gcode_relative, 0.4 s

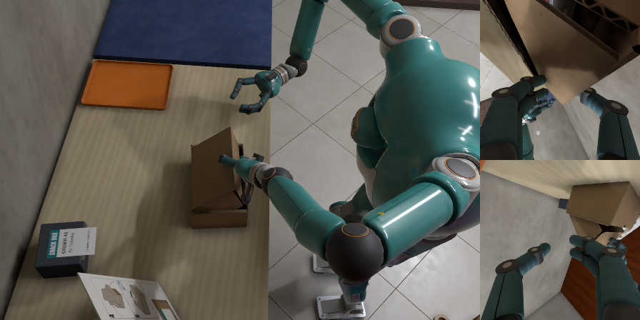R 475 -210 132, 77 64 -4, -62 73 -28, 29, tips 0 -24 145, 12 23 147, -12 23 147. L 491 29 159, 39 -69 -61, 87 7 48, 40, tips 0 30 146, 12 -29 147, -12 -26 146. Base. Camera 520 757 1171, -4 -59 -81, -100 0 4

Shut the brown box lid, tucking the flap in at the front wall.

T1 G91 G1 X-0.3 Y-0.2 Z-0.5 A-0.1 B0.0 C0.1 S29.4
T2 G91 G1 X-13.7 Y0.4 Z-19.7 A0.3 B1.0 C0.2 S24.1
T2 M100 (middle) 0.0 0.4 -0.1
